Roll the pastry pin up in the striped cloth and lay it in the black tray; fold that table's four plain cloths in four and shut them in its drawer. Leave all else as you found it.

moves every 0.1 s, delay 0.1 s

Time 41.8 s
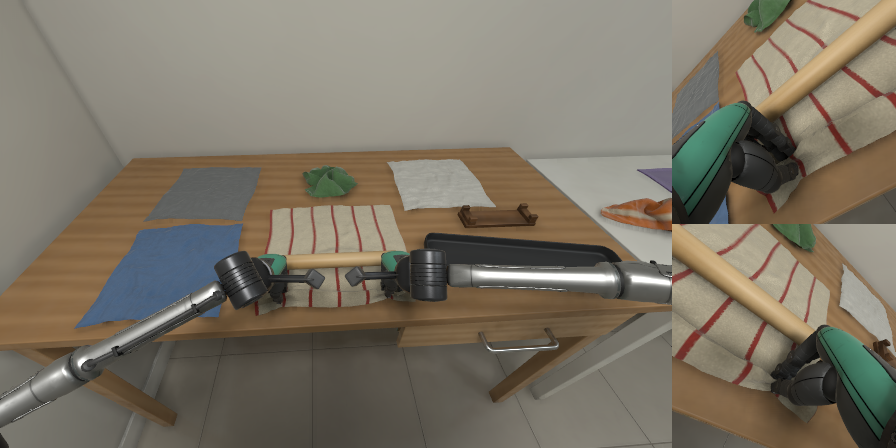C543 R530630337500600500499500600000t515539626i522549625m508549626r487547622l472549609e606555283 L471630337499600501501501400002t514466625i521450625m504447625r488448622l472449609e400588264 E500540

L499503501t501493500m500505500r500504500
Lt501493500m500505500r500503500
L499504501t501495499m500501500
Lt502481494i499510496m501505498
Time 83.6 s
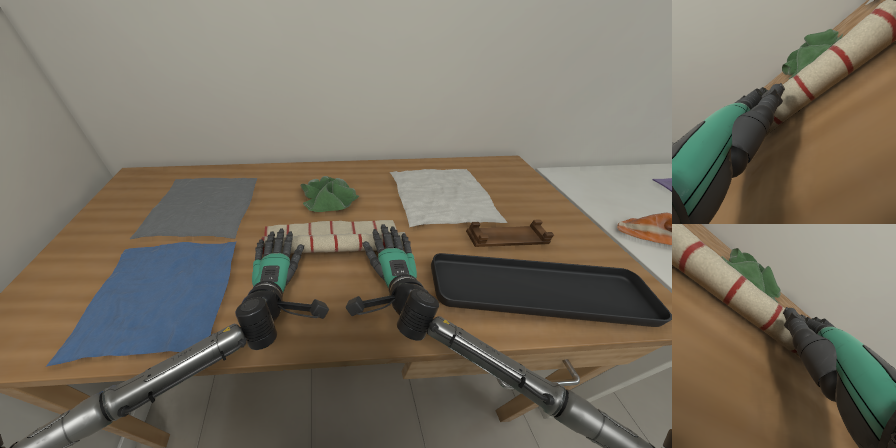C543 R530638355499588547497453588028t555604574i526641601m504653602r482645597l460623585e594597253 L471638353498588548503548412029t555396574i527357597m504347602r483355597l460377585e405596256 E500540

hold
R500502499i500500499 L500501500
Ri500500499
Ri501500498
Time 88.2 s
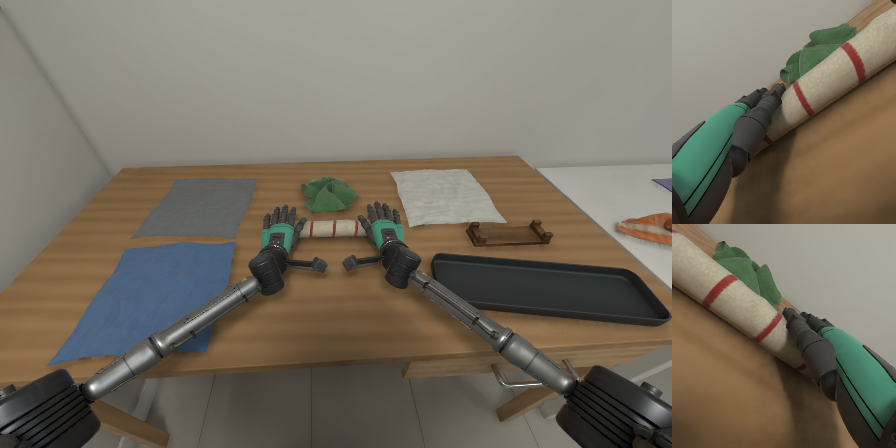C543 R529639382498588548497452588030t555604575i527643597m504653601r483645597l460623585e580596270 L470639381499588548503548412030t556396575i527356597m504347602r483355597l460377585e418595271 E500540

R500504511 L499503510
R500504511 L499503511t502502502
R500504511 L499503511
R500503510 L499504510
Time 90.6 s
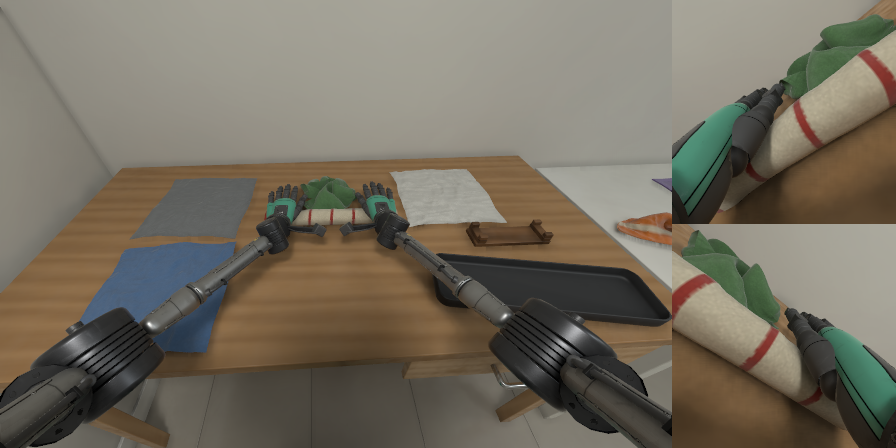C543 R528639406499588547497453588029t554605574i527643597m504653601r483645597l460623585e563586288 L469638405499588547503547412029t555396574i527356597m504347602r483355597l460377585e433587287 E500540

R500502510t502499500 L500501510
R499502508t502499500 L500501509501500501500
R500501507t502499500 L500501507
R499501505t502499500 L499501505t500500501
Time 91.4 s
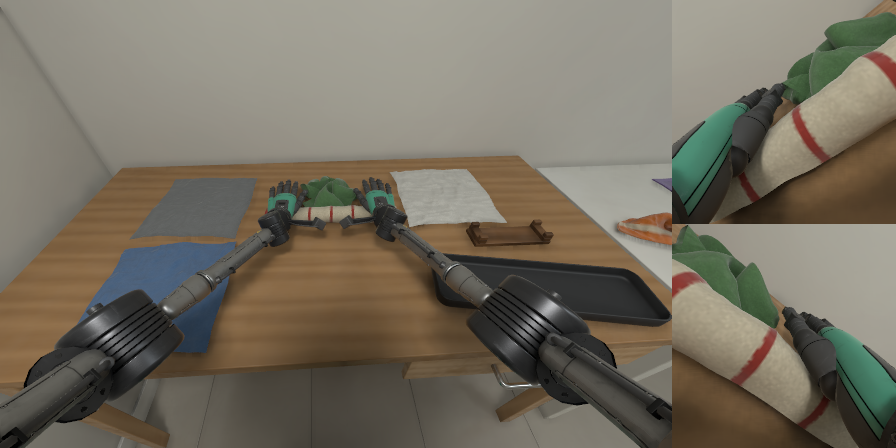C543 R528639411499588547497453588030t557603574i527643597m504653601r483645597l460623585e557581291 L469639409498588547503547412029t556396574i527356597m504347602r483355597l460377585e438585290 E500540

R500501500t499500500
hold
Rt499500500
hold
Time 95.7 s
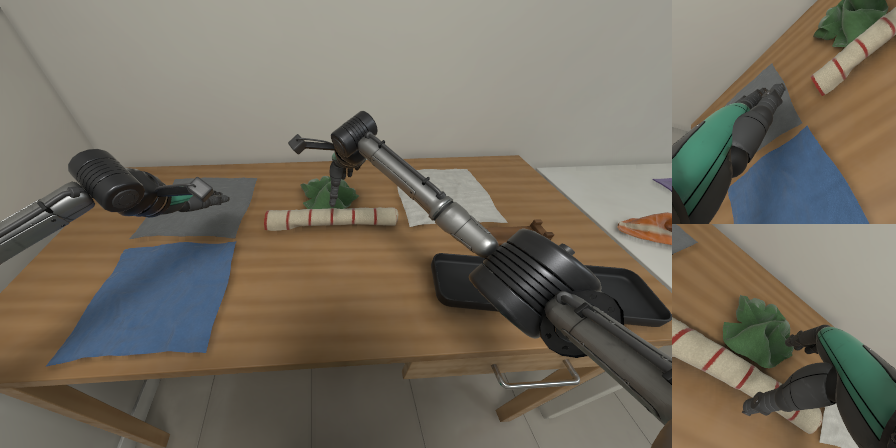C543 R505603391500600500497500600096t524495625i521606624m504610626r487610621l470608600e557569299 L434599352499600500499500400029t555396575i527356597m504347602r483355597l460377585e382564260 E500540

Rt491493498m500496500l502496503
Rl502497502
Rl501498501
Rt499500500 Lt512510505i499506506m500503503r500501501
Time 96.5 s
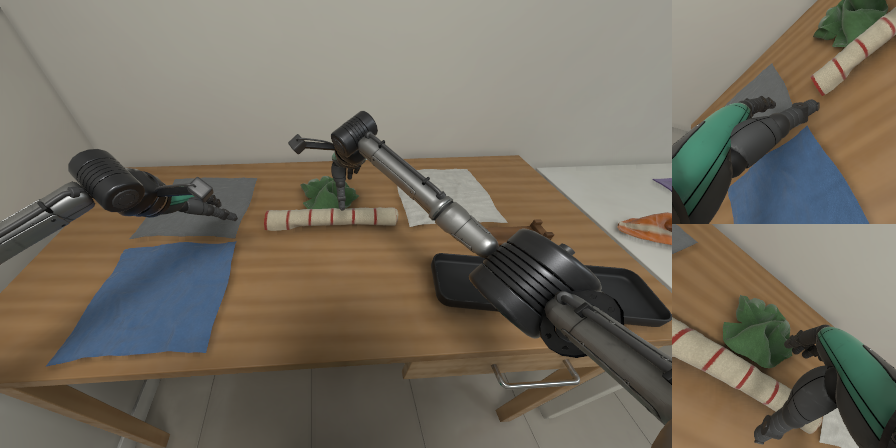C543 R505603391500600500497500600096t515488623i521606624m504606625r488607622l472604603e557569299 L434599352499600500499500400066t570458614i522381618m504373621r485371611l464382592e382564260 E500540

Lt450549511i499513506r502516508l507513510
Rl500501499 Lt473527498m500508501r501515506
hold
Lt493506498l501499500
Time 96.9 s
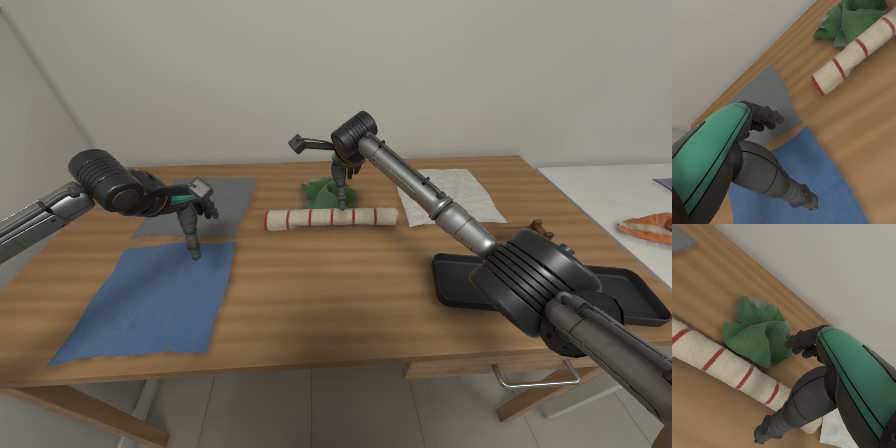C543 R505603391500600500497500600096t515488623i521606624m504606625r488607622l473602604e557569299 L434599352499600500499500400096t521510624i521394624m504393625r487392621l471398604e382564260 E500540

hold
hold
hold
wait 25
R499502500t500502501i500494502m500498500r500497500l500497502
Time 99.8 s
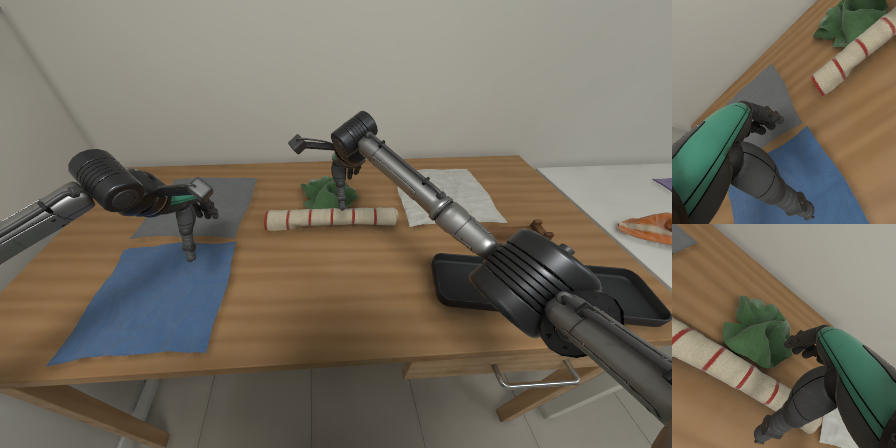C543 R505603391500600500497500600096t515488623i521606624m504606625r488607622l473601604e557569299 L434599352499600500499500400096t516513623i521394624m504393625r487393622l472396602e382564260 E500540

R498504501t500508502i500488502m500492500r500492500l500492504
R496506502501500500500t500511501i500485501m500488500r500488500l500491504
R495508503t500513501m500488500r500488500l500496502
R494511503502500499500i500499499m500490500r500490500l500497501
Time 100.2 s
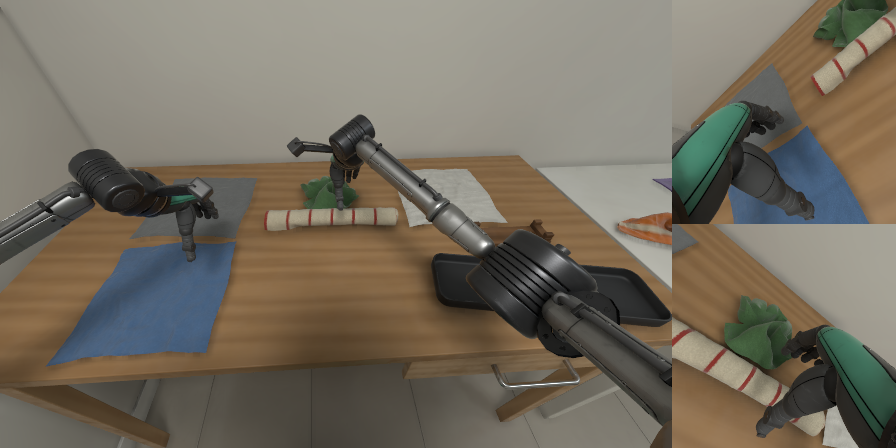C543 R503605391500600501497499600079t515498626i521590626m504594625r488595622l473593608e555569298 L434599352499600500499500400096t516513623i521394624m504393625r487393622l472396602e382564260 E500540

R493513503503500500500i500499500m500495500r500495500
R492514503t500498499m499500500r500497500
R493513504502501500500t500504500i500493500m500496499r500499500
R493511504t500500499i500499500m500499500
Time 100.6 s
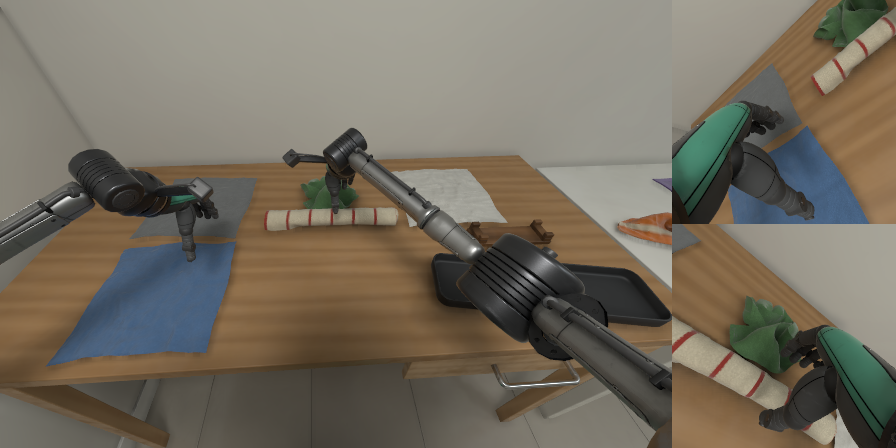C543 R500611393500600504497496600071t515503625i521588626m504589625r488589622l473591608e552570298 L434599352499600500499500400096t516513623i521394624m504393625r487393622l472396602e382564260 E500540

R494510503502500500500t500501499
R496507502502500500500t500503500i500499500m500499500
R497505501t500501500i500501500m500501500
hold
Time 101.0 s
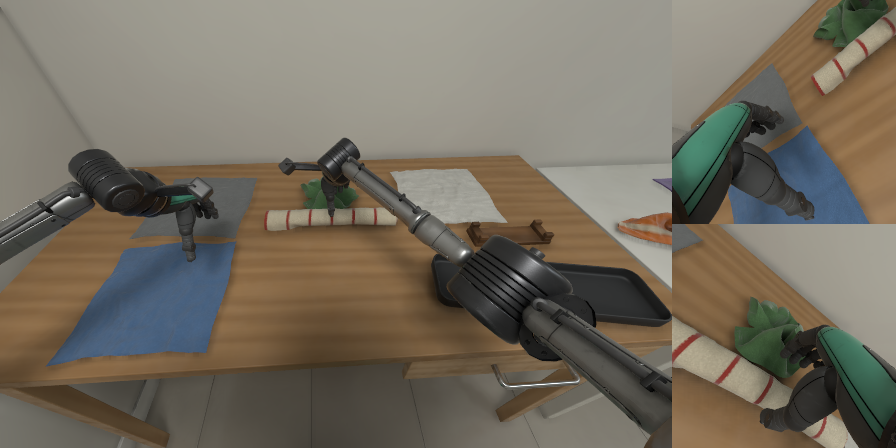C543 R498614394500600506497494600067t515506625i521587626m504588625r488589622l473591608e550570298 L434599352499600500499500400096t516513623i521394624m504393625r487393622l472396602e382564260 E500540

Rm500501500
R500500500
hold
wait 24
R500508500
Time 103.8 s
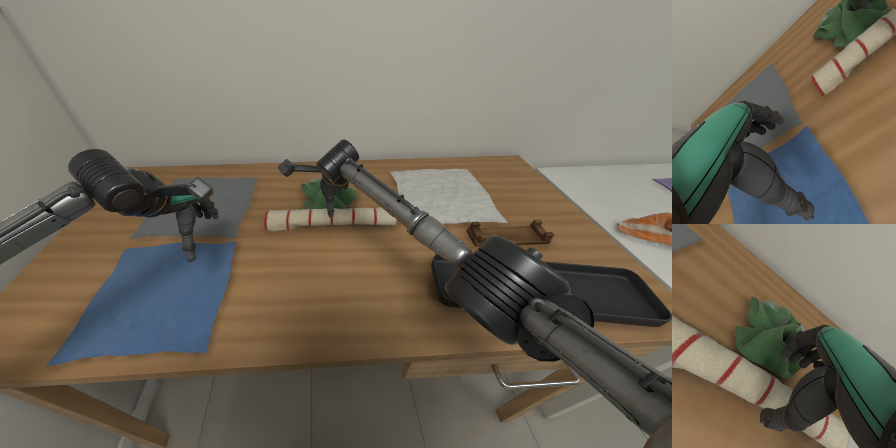C543 R498615394500600506497494600069t515505624i521589626m504589625r488589622l473591608e549570298 L434599352499600500499500400096t516513623i521394624m504393625r487393622l472396602e382564260 E500540

R499517500
R498522500e497501499
R498521501e498497501
R499521501e497496501
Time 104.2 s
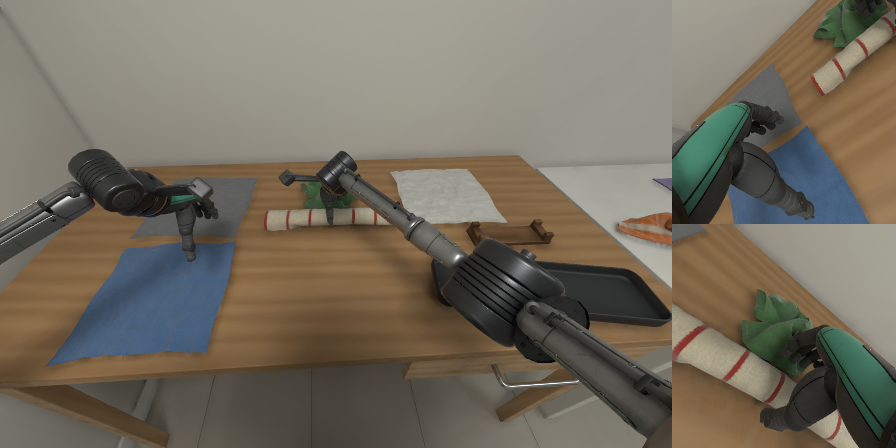C543 R498622395500600506497494600069t515505624i521589626m504589625r488589622l473591608e548570297 L434599352499600500499500400096t516513623i521394624m504393625r487393622l472396602e382564260 E500540

R499520500e495497500
R499512500e497498500
Re499499500 L500500500
hold
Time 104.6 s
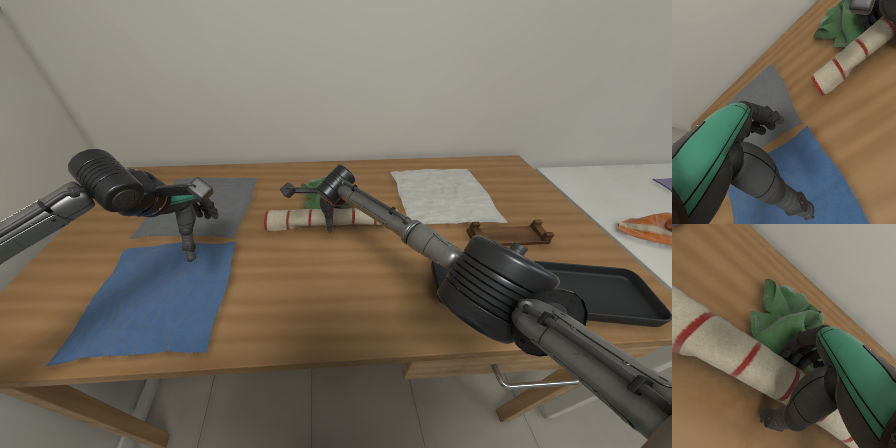C543 R497628395500600506497494600069t515505624i521589626m504589625r488589622l473591608e547569298 L434599352499600500499500400096t516513623i521394624m504393625r487393622l472396602e382564260 E500540

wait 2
Rt500503500i500498500m500497500r500497500l500495501
Rt500509500i500493500m500492500r500492500l500489501
Rt500512500i500489500m500488500r500488500l500487500
Rt500511500i500489500m500488500r500488500l500489500
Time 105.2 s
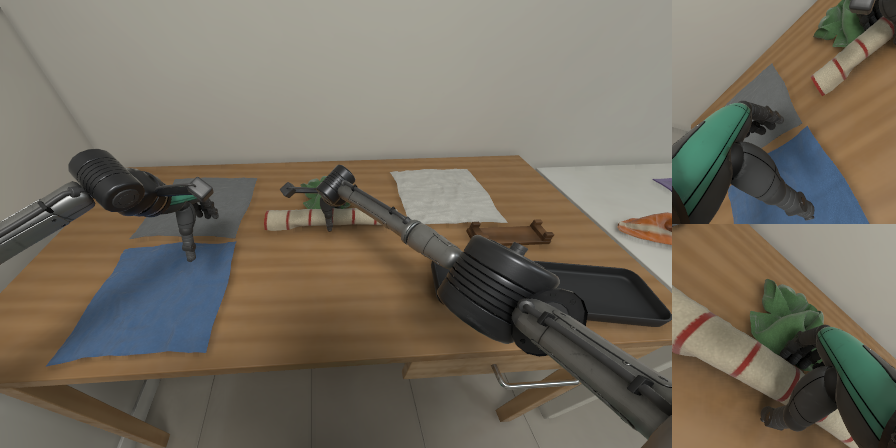C543 R497628395500600506497494600058t515510624i521584626m504583625r488584622l473582610e547569298 L434599352499600500499500400096t516513623i521394624m504393625r487393622l472396602e382564260 E500540

Rt500510500i500488500m500488500r500488500l500489500
Rt499509500i500487500m500488500r500488500l500488500
Rt499509500i500487500m500488500r500489500l500495500
Rt500504500i500493500m500494500r500494500l500495500
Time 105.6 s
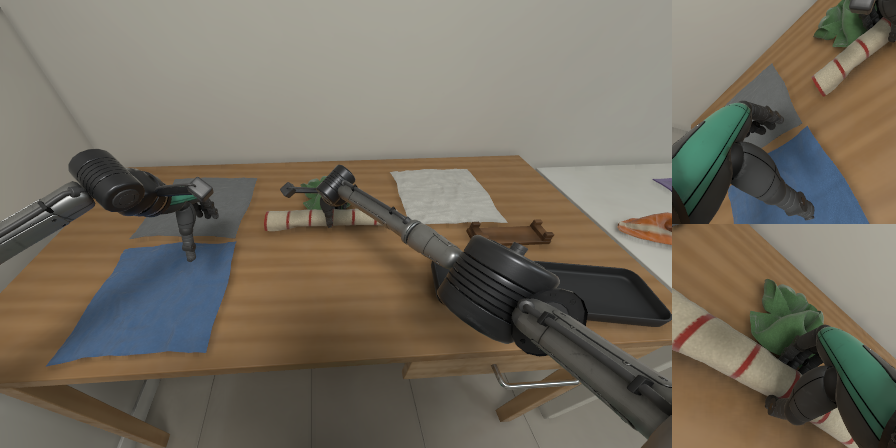C543 R497628395500600507497493600036t515519625i521570626m504570626r488570622l472568609e547569298 L434599352499600500499500400096t516513623i521394624m504393625r487393622l472396602e382564260 E500540

Rt500504499m500498499r500493499l500496500
Rt500515497i500491497m500495498r500492499l500494500
Rt501524495i500487496m500493497
Rt501529493i499485495m500492497r501495498
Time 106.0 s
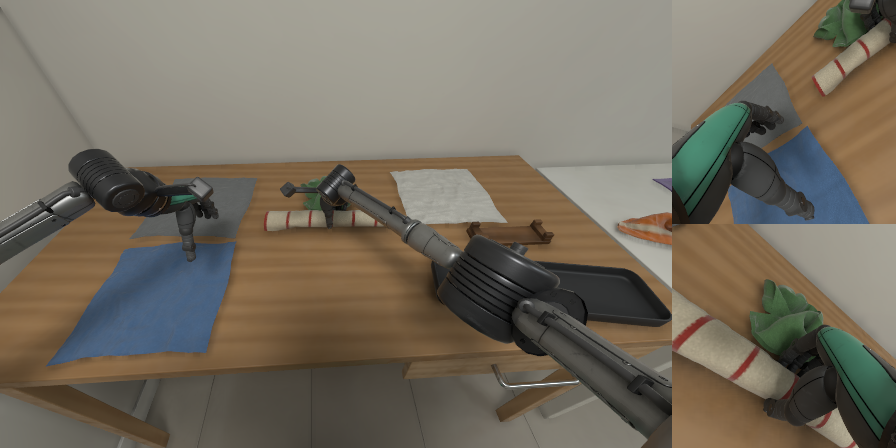C543 R497628395500600507497494600036t516516625i521567626m504567626r487565623l472562609e547569298 L434599352499600500499500400096t516513623i521394624m504393625r487393622l472396602e382564260 E500540

Rr501494498
hold
Rr500496499
hold
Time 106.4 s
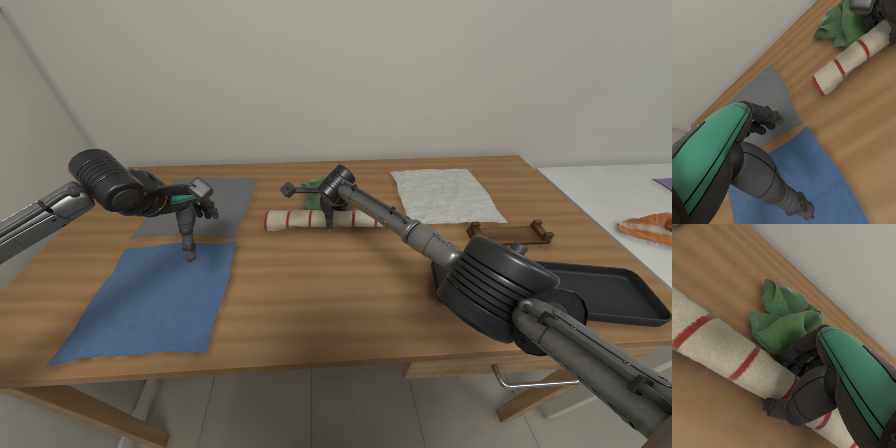C543 R497628395500600506497494600035t516517625i520567626m504566625r487565622l472561609e547569298 L434599352499600500499500400096t516513623i521394624m504393625r487393622l472396602e382564260 E500540

hold
hold
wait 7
R500498499
R500495498
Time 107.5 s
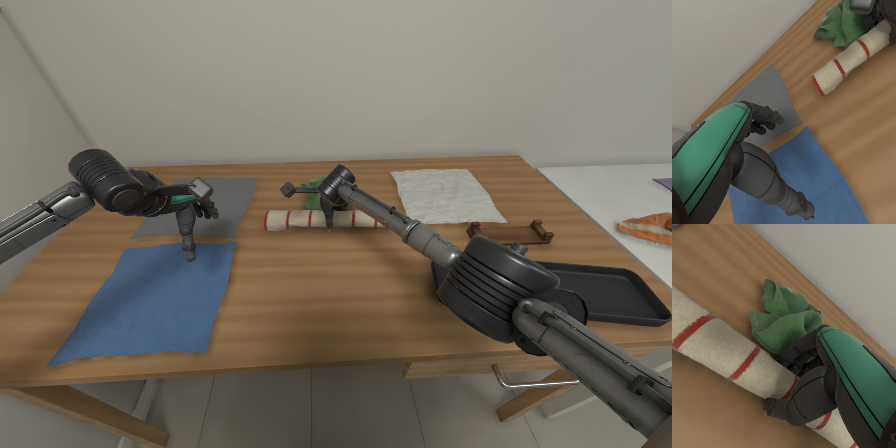C543 R497628395500600506497494600035t516517625i520567626m504567625r487565622l472561609e547570298 L434599352499600500499500400096t516513623i521394624m504393625r487393622l472396602e382564260 E500540

R501491497
R500488496
R500485494
R500483492
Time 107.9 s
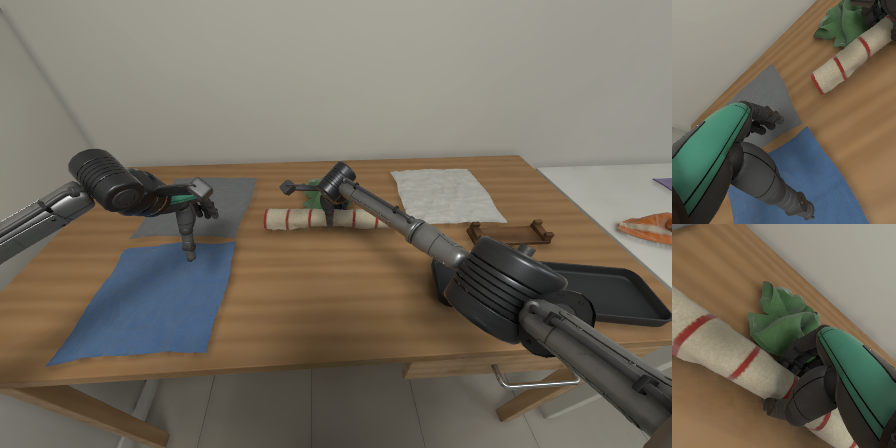C543 R497625393500600506497494600035t516517625i520567626m504567625r487565622l472561609e550570297 L434599352499600500499500400096t516513623i521394624m504393625r487393622l472396602e382564260 E500540

R499484488
R500486485
R500488482
R500488481
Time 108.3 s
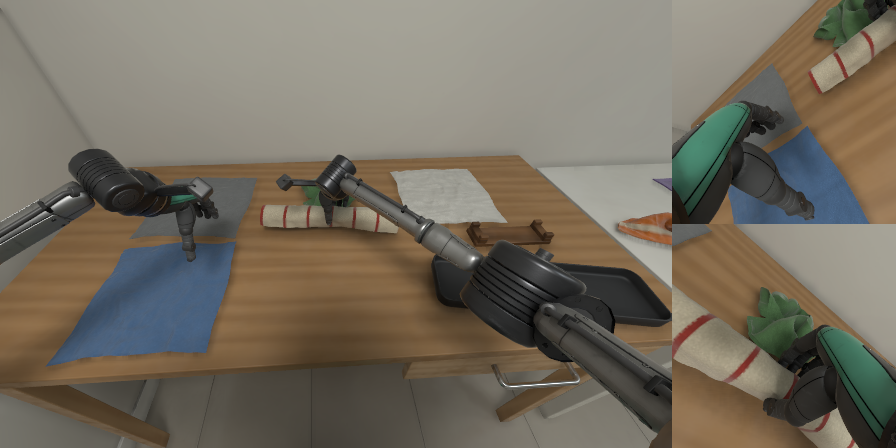C543 R497619388500600507497493600035t516517625i520567626m504567625r487565622l472561609e557573297 L434599352500600500499500400096t516513623i521394624m504393625r487393622l472396602e382564260 E500540

R500489482
R500491483r501496498
R499492485500500500500
R500493488t499513498i501494498m501498499r500495499l500501500
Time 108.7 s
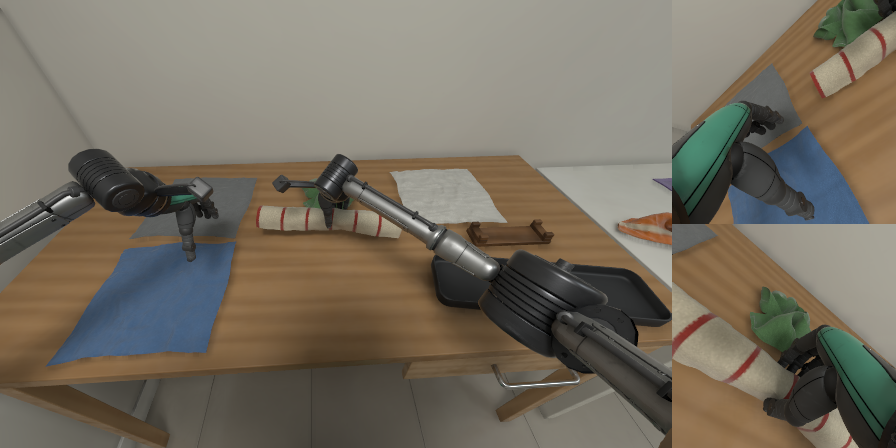C543 R497615381500600507497493600035t516517625i520567626m504567625r487565622l472561609e562575295 L434599352500600500499500400096t516513623i521394624m504393625r487393622l472396602e382564260 E500540

R500495491t500521496i500490498m501496499
R500496494t501529493i500486496m500493498
hold
R500498499
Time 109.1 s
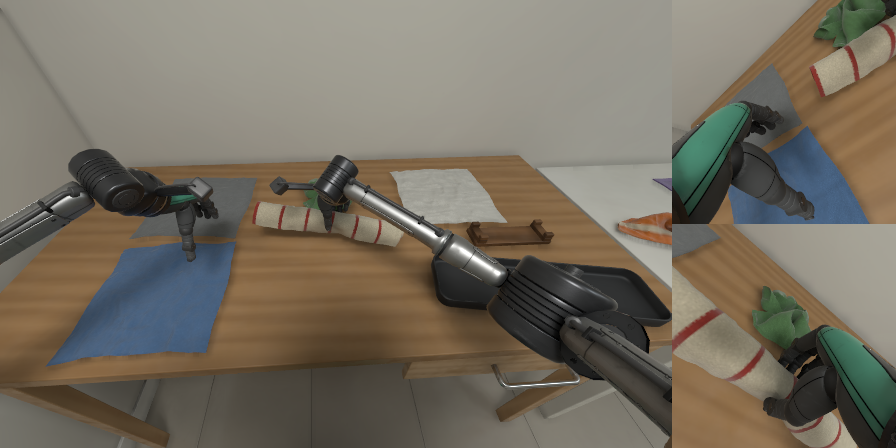C543 R497613378500600507498493600035t516517625i521568626m504567626r487563622l472562609e563576294 L434599352499600500499500400096t516513623i521394624m504393625r487393622l472396602e382564260 E500540

hold
hold
hold
hold
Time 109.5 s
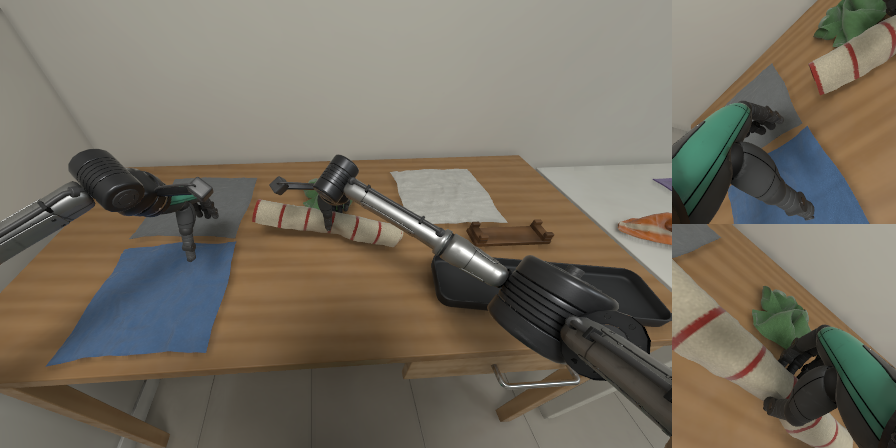C543 R497613377500600507497493600035t517517625i521568626m503567626r487563622l472562609e563576294 L434599352499600500499500400096t516513623i521394624m504393625r487393622l472396602e382564260 E500540

hold
hold
hold
hold
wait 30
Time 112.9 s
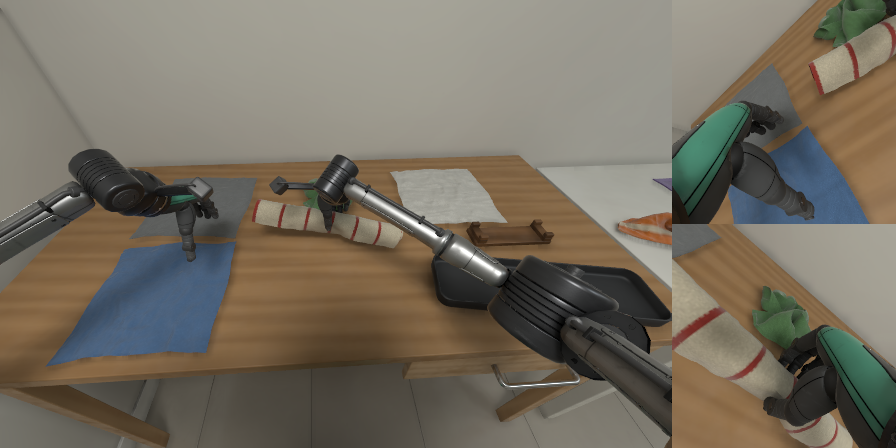C543 R497613377500600507497493600035t517517625i521568626m503567626r487563622l472562609e563576294 L434599352499600500499500400096t516513623i521394624m504393625r487393622l472396602e382564260 E500540

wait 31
R502498498500500499500t499509499i500495499m501497499
R504497496500500497500t500521496i500489497m501494498
R506495494500500495500t501534491i499483495m501491497
R508494492500500494500t502541486i499479493m500489496e507495502
R511493490500500493500
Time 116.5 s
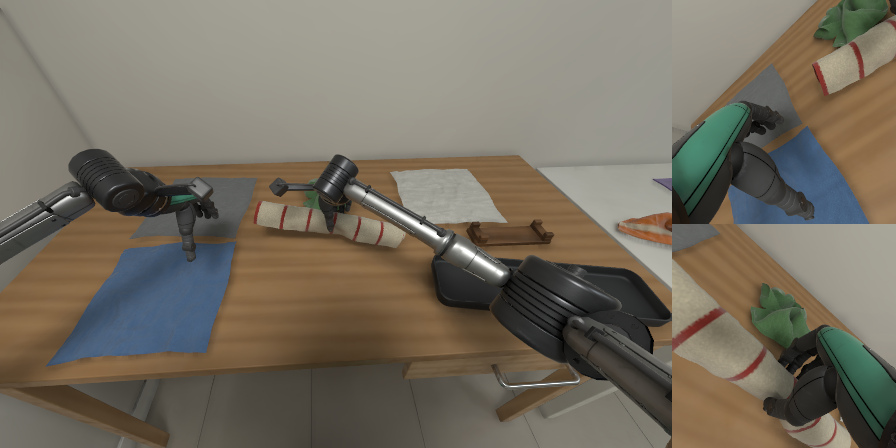C543 R499612376505600507497493600035t517518625i521568626m504567626r487563622l472562609e565575295 L434599352499600500499500400096t516513623i521394624m504393625r487393622l472396602e382564260 E500540

R513493489500500492500t502541486l500499500
R513492489501500491500i500478493m501488496
R513492489501500491500t502541486i500477493r501496500
R511492490500500492500t502542485i499476492m501486495r501495500l500498500
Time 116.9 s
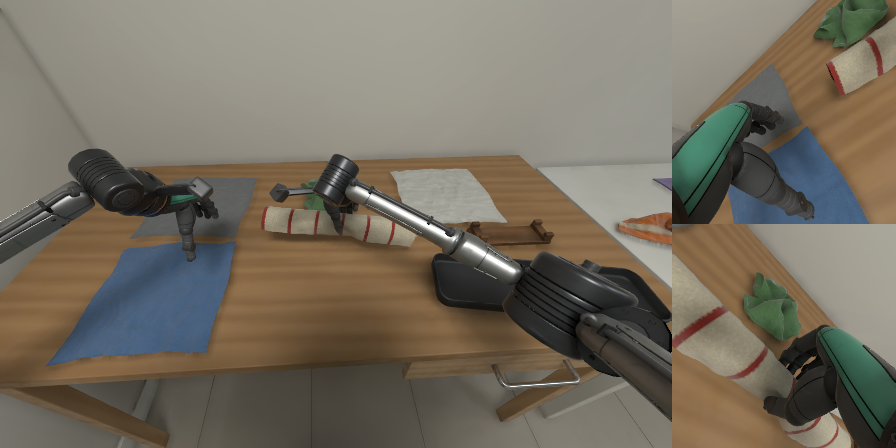C543 R505609371516598508496493600035t517518625i521568626m504568626r487563622l472561609e569574295 L434599352499600500499500400096t516513623i521394624m504393625r487393622l472396602e382564260 E500540

R509494491500500493500i499476492r501493498
R507495493500500495500r501492497
R505497495500500496500r501492497
R503497498t502543485r501493497
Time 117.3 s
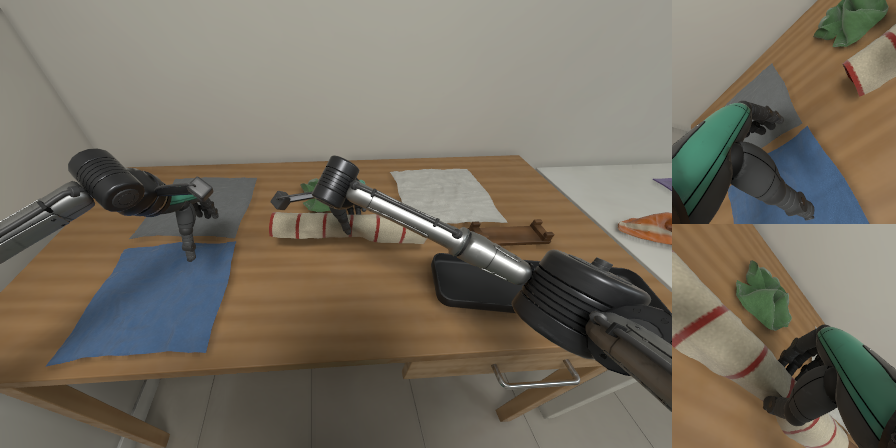C543 R509607368525597508496493600035t517518625i521568626m504567626r487562622l472560609e571573295 L434599352499600500499500400096t516513623i521394624m504393625r487393622l472396602e382564260 E500540

hold
Ri499476492m500486495l500499500
Rr500495498
hold
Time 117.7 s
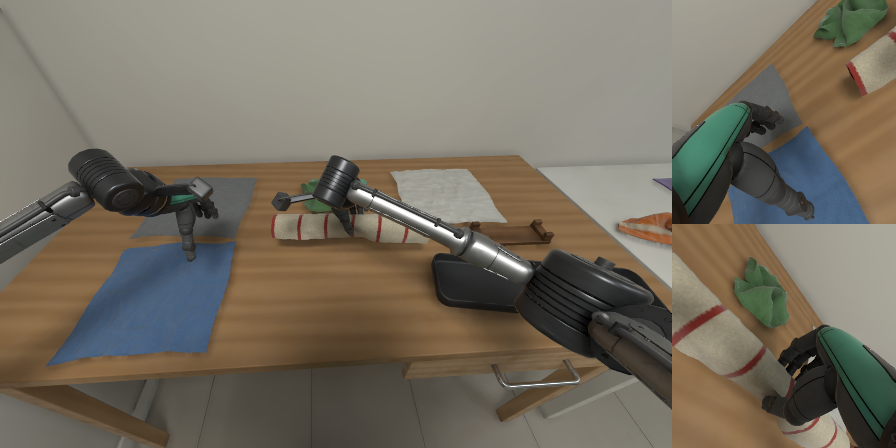C543 R509607368526596508496493600035t518518625i522568626m504566626r488561622l472559609e571573295 L434599352499600500499500400096t516513623i521394624m504393625r487393622l472396602e382564260 E500540

hold
Rt501544485i498476492
hold
hold
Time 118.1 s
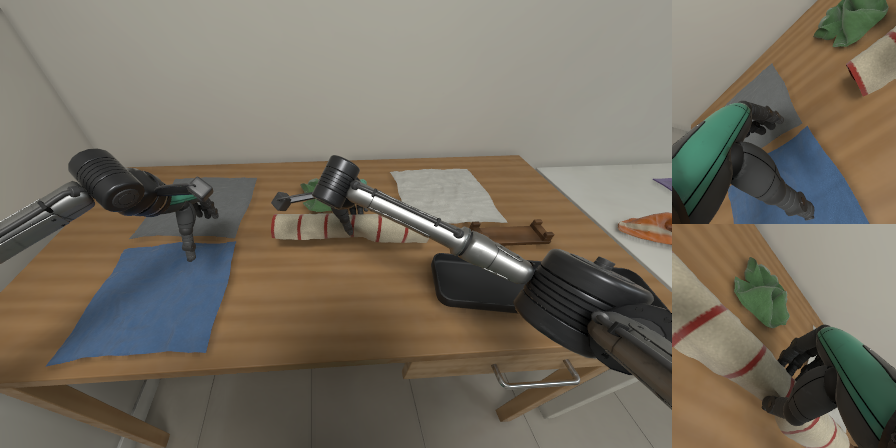C543 R509607368526596508496493600035t518518625i521568626m504566626r487561622l472559609e571573295 L434599352499600500499500400096t516513623i521394624m504393625r487393622l472396602e382564260 E500540

hold
Ri500475492
hold
Rm501486495
